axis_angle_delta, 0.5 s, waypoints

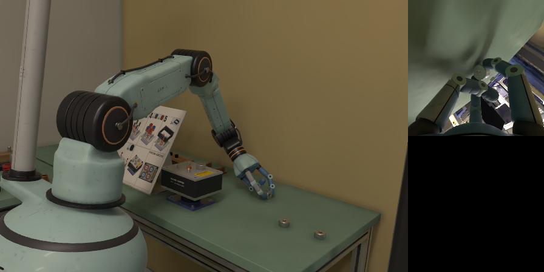R 573 -44 11, 0 -73 -68, -1 -68 73, 33, tips 0 28 102, 20 10 147, -20 10 147. Base. Camera -477 -728 472, 72 66 -22, 68 -73 5

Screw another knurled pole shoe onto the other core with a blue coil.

position: 0.0 0.1 0.6; rotation: 0.93 0.34 0.12 0.1; gripper: 1.7; thumb: 0.0 0.0 -0.1; index: -1.0 -0.3 -0.3; middle: 0.9 -0.4 -0.3
base: 0.0 0.0 0.0
